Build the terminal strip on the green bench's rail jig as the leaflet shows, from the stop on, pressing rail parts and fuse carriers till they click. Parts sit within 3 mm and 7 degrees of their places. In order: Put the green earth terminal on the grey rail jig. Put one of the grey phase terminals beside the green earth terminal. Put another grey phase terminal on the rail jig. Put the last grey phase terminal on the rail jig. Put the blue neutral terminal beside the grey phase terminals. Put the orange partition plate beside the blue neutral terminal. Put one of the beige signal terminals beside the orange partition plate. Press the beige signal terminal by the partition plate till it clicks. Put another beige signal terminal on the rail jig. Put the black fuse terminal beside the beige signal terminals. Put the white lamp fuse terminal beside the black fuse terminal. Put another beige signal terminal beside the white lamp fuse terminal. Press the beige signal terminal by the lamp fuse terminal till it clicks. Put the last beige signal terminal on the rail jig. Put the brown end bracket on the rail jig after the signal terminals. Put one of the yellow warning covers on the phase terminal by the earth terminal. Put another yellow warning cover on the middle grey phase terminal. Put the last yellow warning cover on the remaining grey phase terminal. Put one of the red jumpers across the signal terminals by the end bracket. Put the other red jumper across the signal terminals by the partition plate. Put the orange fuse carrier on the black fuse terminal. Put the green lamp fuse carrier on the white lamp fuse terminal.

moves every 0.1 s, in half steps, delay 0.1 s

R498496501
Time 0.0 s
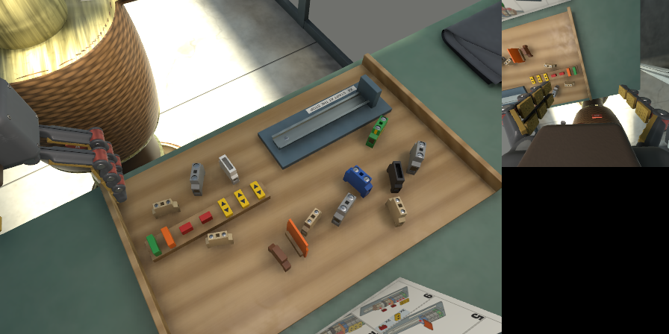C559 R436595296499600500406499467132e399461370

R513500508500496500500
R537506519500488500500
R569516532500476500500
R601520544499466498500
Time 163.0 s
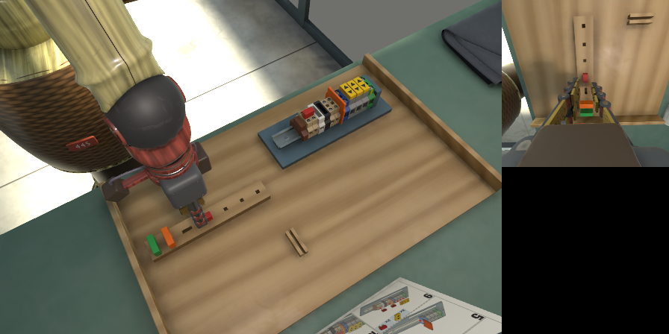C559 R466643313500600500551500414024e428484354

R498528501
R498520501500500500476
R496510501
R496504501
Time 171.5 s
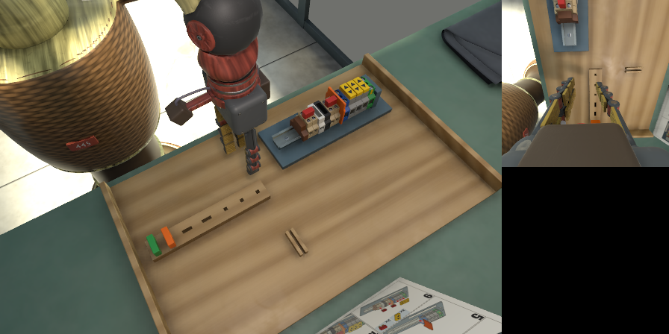C559 R485630332500600501551501414046e432478370

R400504417
R401510419
R408518423
R419530434
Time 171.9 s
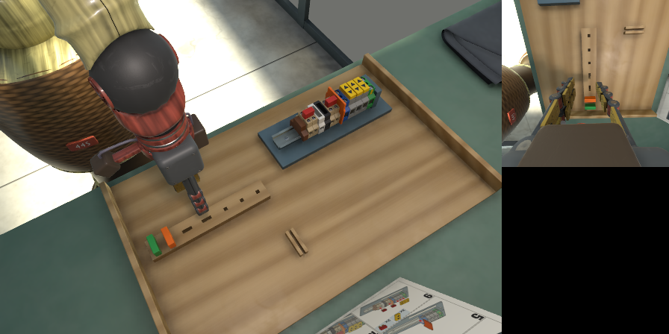C559 R465632315500600501551501414046e423477361

R439538450
R464538471
R485528488
R495512498
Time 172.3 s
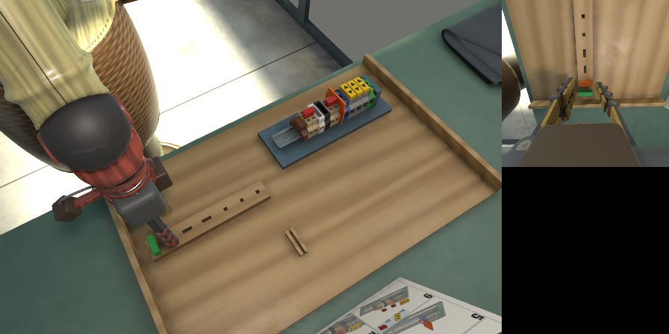C559 R454640306500600501551501414046e420482352

hold
R496496501
hold
hold
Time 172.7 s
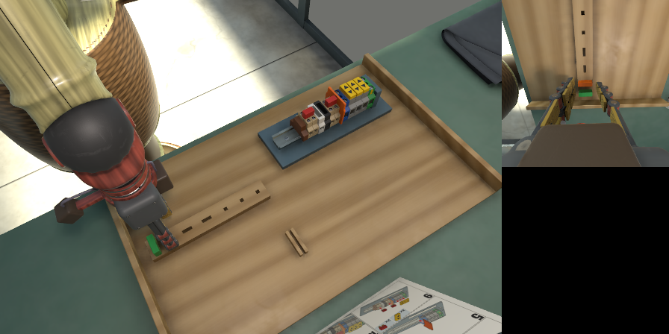C559 R454641306500600500551501414046e421483351

R498512501
R496526501
R496528501
R496520501499502498479
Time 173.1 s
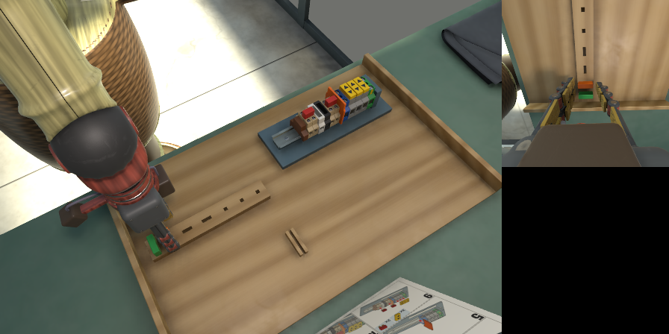C559 R453645306499600501551501414046e422485349

R496510501
hold
R498498501
hold
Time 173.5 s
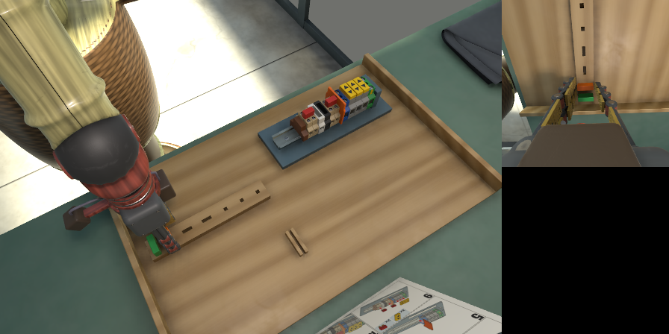C559 R453648305500600500551500414036e423486348

hold
hold
hold
R499472503
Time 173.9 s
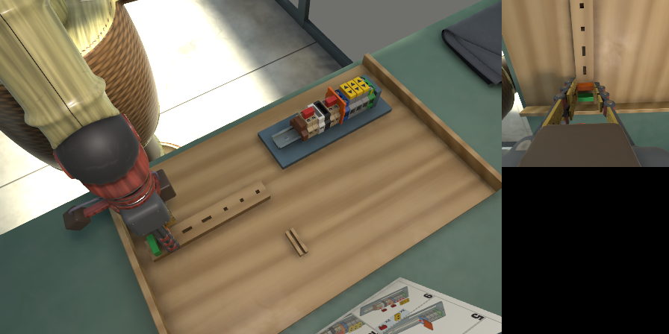C559 R453648305500600500550500414035e423487348

R502442506
R511406513
R521390524
R545394541
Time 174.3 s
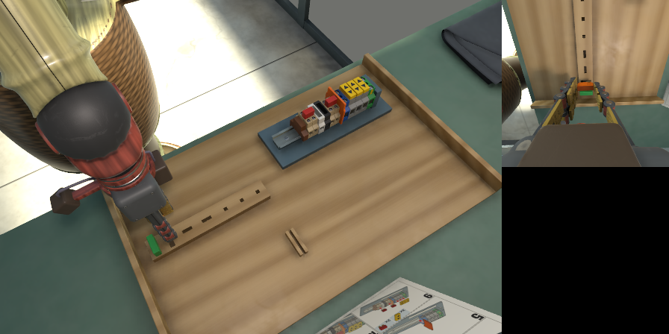C559 R455634307500600500550500414034e419480354

R566416559
R585450571
R594480579
R598494584
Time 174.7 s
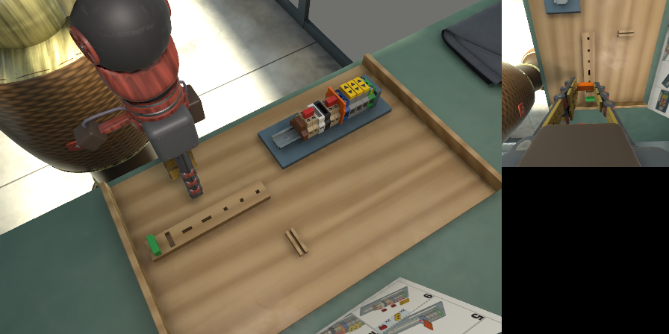C559 R470619320499600499550500414034e418471367

R597498586
R595498587
R597498586
R599498586
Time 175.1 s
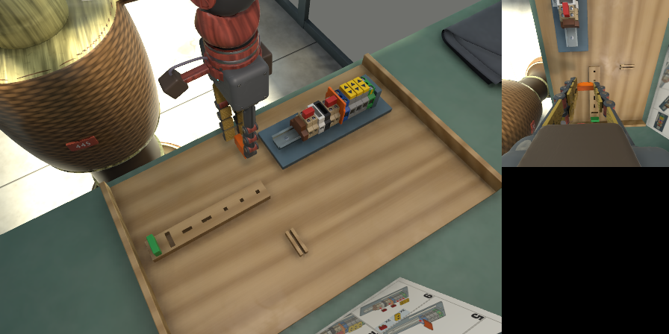C559 R491619337499600499550500414034e427473374

R600500587
R599506586
R596512584
R587522577
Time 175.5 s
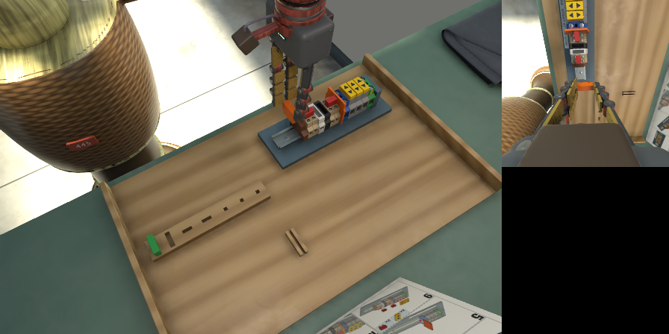C559 R514621357499600499550500414034e442478382

R575532566
R549538546
R526538525
R508522510
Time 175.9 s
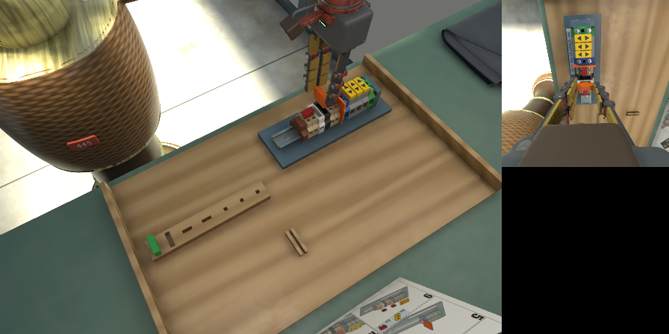C559 R526628367499600499550500414034e451484385

R499506504
hold
R497498503500498500500
hold
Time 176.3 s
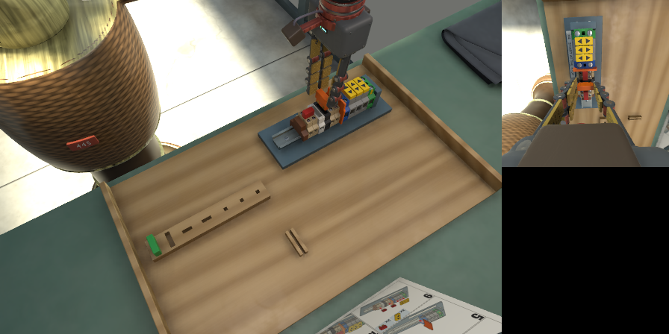C559 R526630367500600500551500414034e453486385

hold
hold
R498500501
R498502501
R498504501
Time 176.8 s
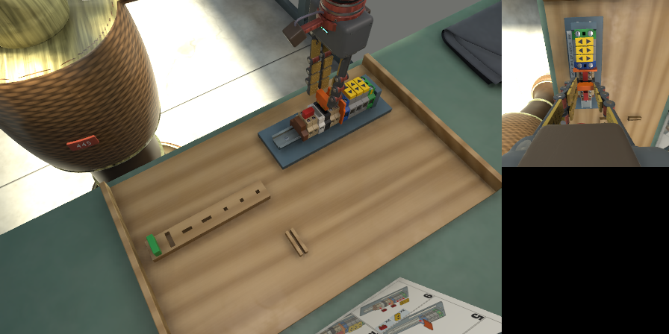C559 R526630367500600500551500414034e453486385

R498506501
R498506501
R498506501
R498506501
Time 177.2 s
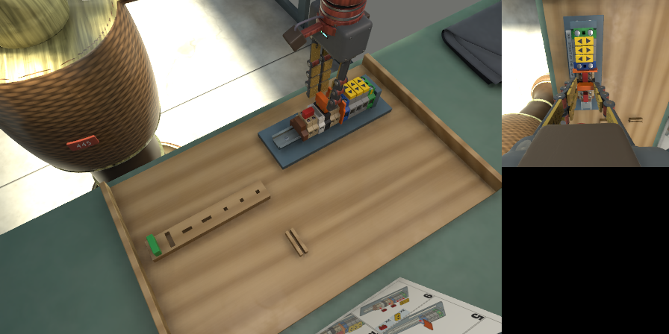C559 R527632367500600500551500414034e454487385

R499508503
R499510503
R499512503
R499512503
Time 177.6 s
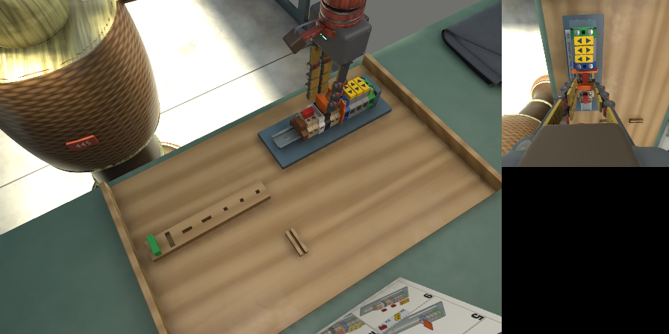C559 R527633367500600500551500414034e455488385

R497516503
R494520502
R494522502
R494520502
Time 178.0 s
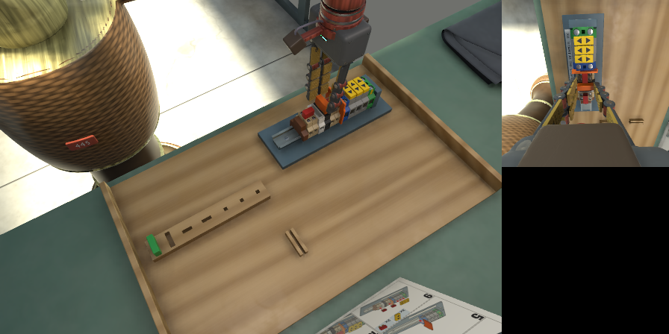C559 R527635367500600500551500414034e456489384

R498496501
hold
R499496503
hold
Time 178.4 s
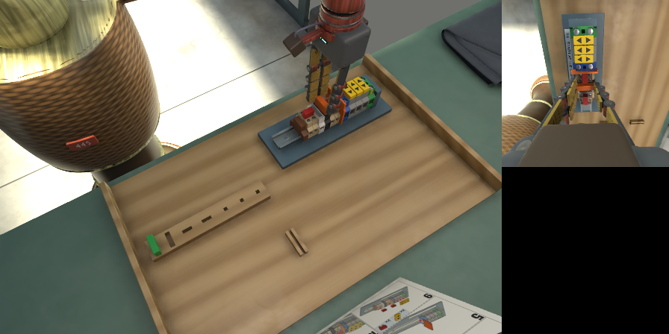C559 R527635367500600500551500414034e456489384

hold
hold
R499496503502500499511
hold
hold
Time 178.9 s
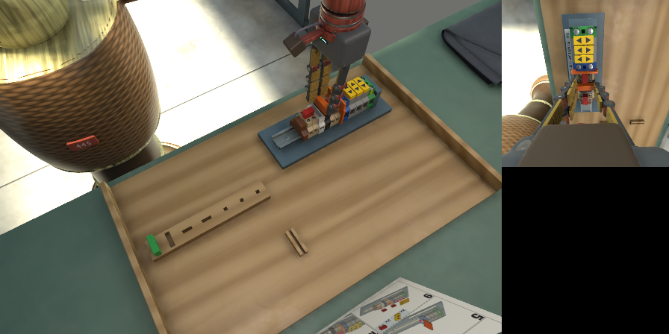C559 R527635367500600500551500414034e455489384

hold
hold
hold
hold
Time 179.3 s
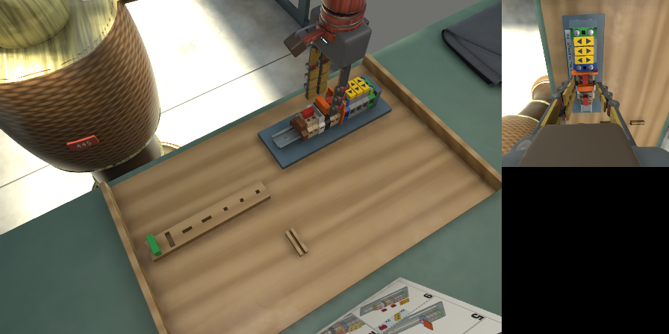C559 R527635368500600500551500414046e456489384

hold
R496486499
R489466493
R472450480
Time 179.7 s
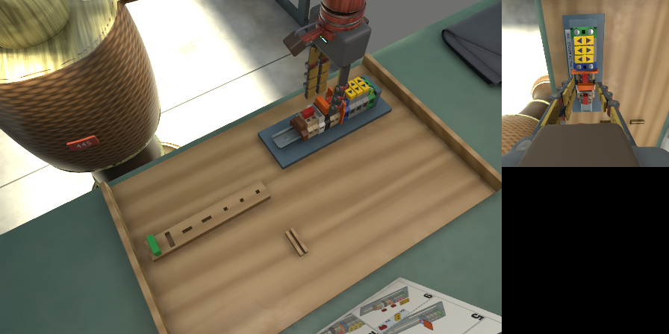C559 R526633367500600501551501414046e455488384

R441448455
R415460435
R402476423
R399492420
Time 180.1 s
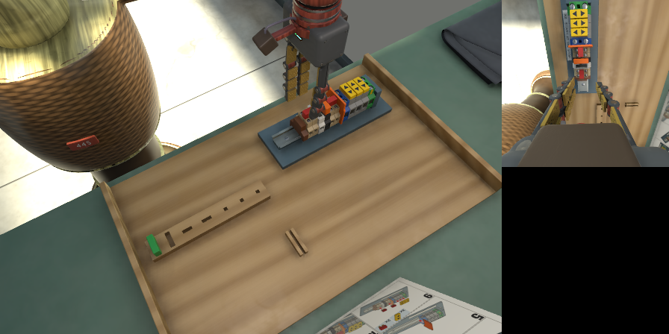C559 R513624357501600501551500414046e444480381

R399498420
R399498420
R397498420
R395498421
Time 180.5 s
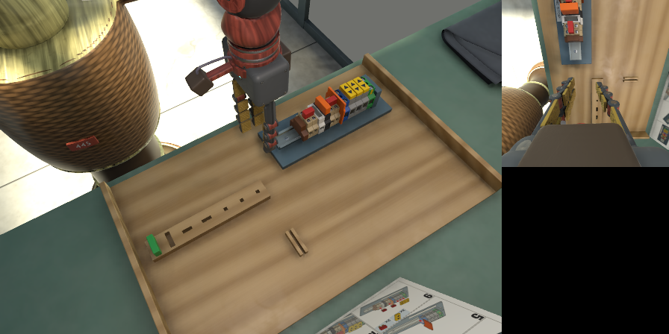C559 R492624339501600501551501414046e433476374

R396498418
R398500418496500501500
R398504418
R397510420
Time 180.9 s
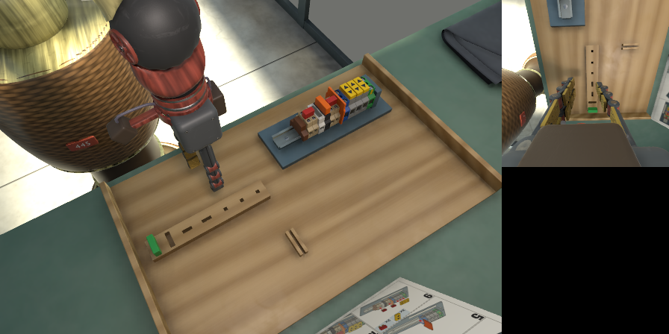C559 R471624322501600501551500414046e422473367

R399522421
R408538427
R425556440
R446562458
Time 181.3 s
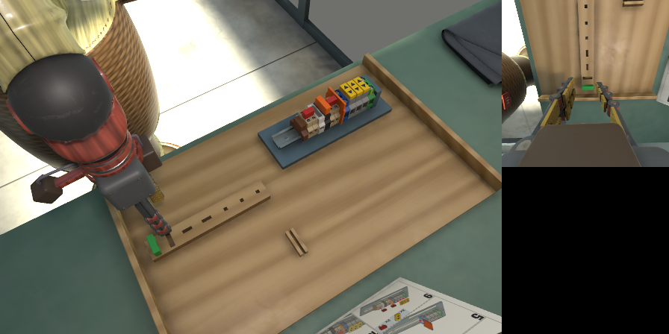C559 R451630306501600501551500414046e415475358

R469558479
R487540492
R496518499
hold
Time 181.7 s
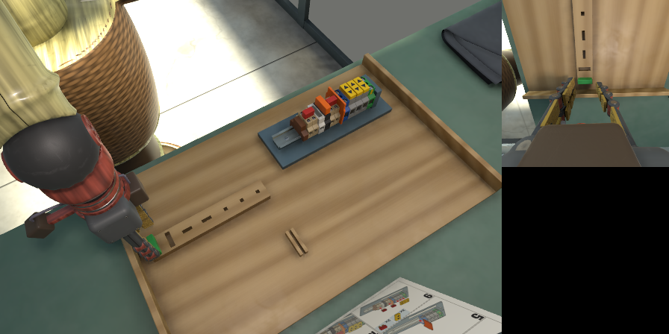C559 R446641301500600501551501414046e416482349

hold
hold
R498510501
R498522501
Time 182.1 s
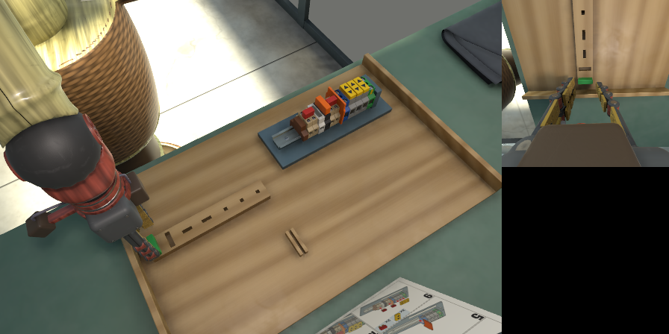C559 R446642301500600500551500414046e417483349

R496524501
R498518501500502500479
R498508501
R499502503
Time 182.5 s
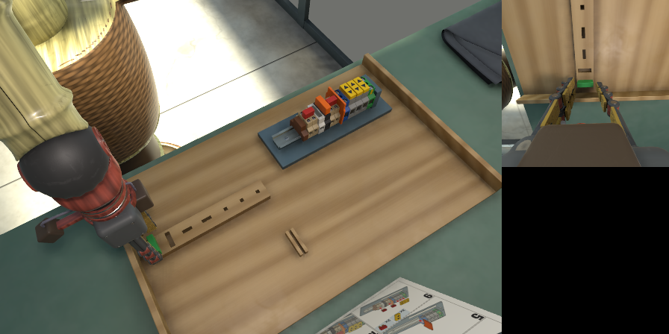C559 R446647301500600501551501414046e418486346

hold
hold
hold
hold
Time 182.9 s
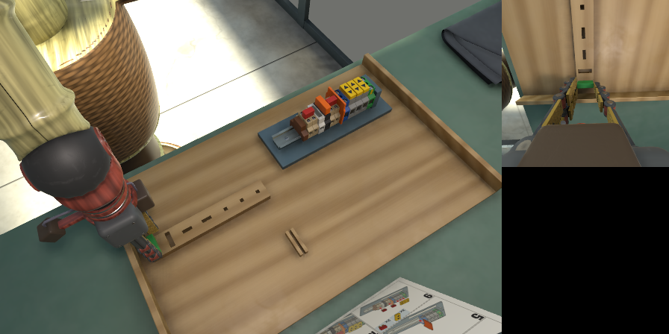C559 R446647301500600500551500414036e419486346

hold
hold
R498470501
R501440504
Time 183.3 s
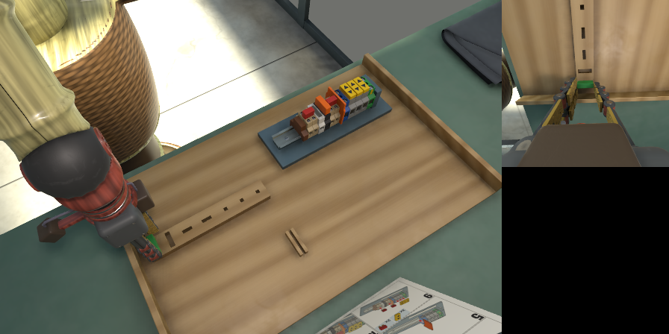C559 R446647302500600500551500414035e419486346

R509408512
R519392523
R541394536
R562412554
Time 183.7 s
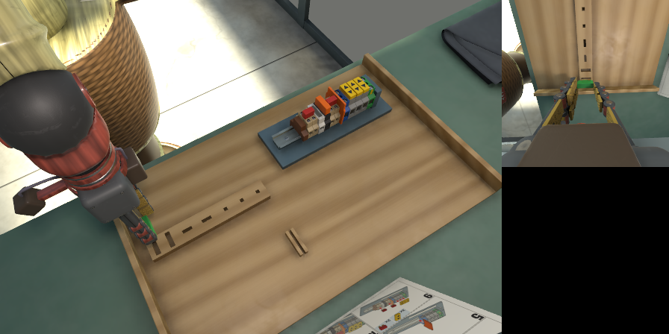C559 R449627304500600499550499414034e414476356

R580446569502498499500
R592474579501498497500
R596492582
R596496584
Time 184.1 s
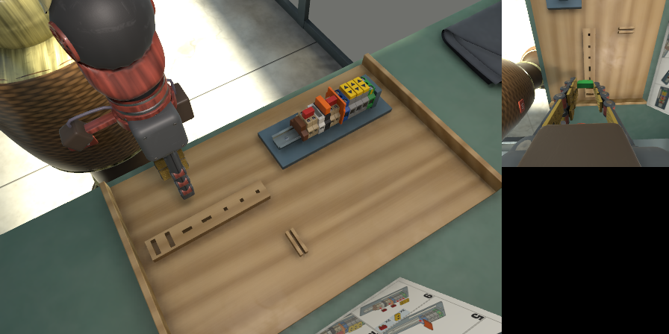C559 R467618319500600499551499414034e416470368

R594498585501500497500
R596500584499500498500
R597500586
R597498586501500497500
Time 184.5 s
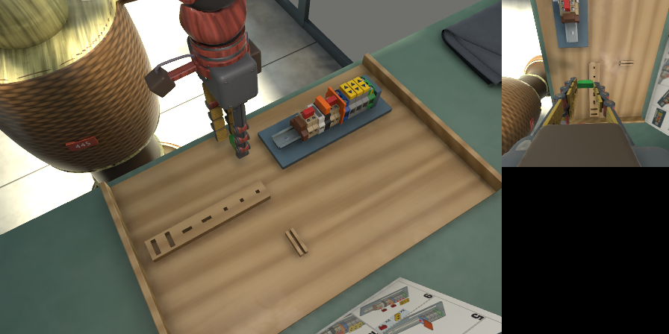C559 R488618336500600497551498414034e425471375

R596498584501500496500
R598498584
R596500582
R590504578
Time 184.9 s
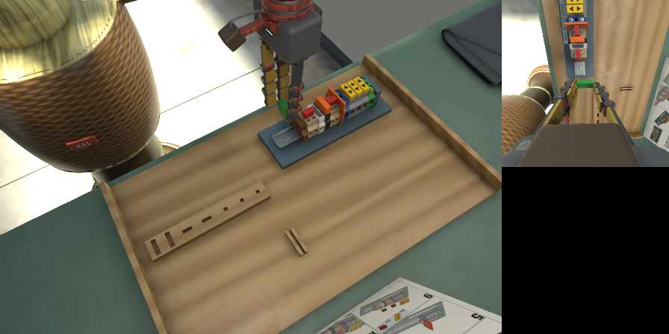C559 R511618356501600497551497414034e438475383

R569522562
R545540543
R520546520
R505540507
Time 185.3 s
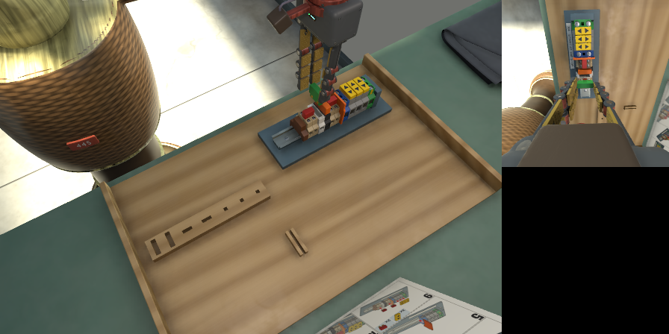C559 R522624365501600497551497414034e446480385

R498522501
R496506501
hold
hold
